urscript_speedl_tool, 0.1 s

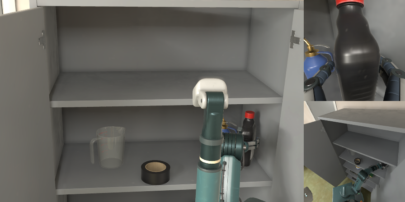R 413 676 1545, 54 0 84, 84 0 -54, 78, tips 0 -47 122, 10 46 123, -10 46 123. Camera 786, 1 32 95, 100 -2 0

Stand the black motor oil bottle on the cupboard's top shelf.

speedl(in_tool([0.000, 0.000, 0.000, 0.00, 0.00, 0.00]), a=5)
rq_move(121)
set_thumb([0.000, 0.034, 0.000])
set_index([0.000, -0.035, 0.000])
set_middle([0.000, -0.035, 0.000])
